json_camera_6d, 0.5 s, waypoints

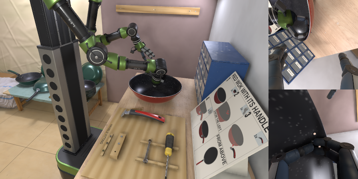R 167 -76 1165, 22 -7 97, 36 -92 -15, 0, tips 0 -7 128, 12 9 131, -12 7 130. L 108 -213 1203, 58 81 -5, -14 16 98, 126, tips 0 75 145, 12 -74 147, -12 -74 147. Base. Camera 1439, 2 -87 -49
{"right": {"position": [0.167, -0.076, 1.165], "rotation": [-0.906, -0.387, 0.172, 0.364, -0.919, -0.152], "gripper": 0.000, "thumb": [0.000, -0.007, 0.128], "index": [0.012, 0.009, 0.131], "middle": [-0.012, 0.007, 0.130]}, "left": {"position": [0.108, -0.213, 1.203], "rotation": [-0.799, 0.564, -0.209, -0.144, 0.158, 0.977], "gripper": 0.126, "thumb": [0.000, 0.075, 0.145], "index": [0.012, -0.074, 0.147], "middle": [-0.012, -0.074, 0.147]}, "base": [0.000, 0.000, 0.000]}

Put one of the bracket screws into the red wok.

{"right": {"position": [0.167, -0.076, 1.166], "rotation": [-0.906, -0.387, 0.173, 0.364, -0.919, -0.152], "gripper": 0.008, "thumb": [0.000, -0.013, 0.128], "index": [0.012, 0.013, 0.131], "middle": [-0.012, 0.012, 0.130]}, "left": {"position": [0.108, -0.213, 1.203], "rotation": [-0.799, 0.564, -0.208, -0.144, 0.157, 0.977], "gripper": 0.126, "thumb": [0.000, 0.075, 0.145], "index": [0.012, -0.074, 0.147], "middle": [-0.012, -0.074, 0.147]}, "base": [0.000, 0.000, 0.000]}
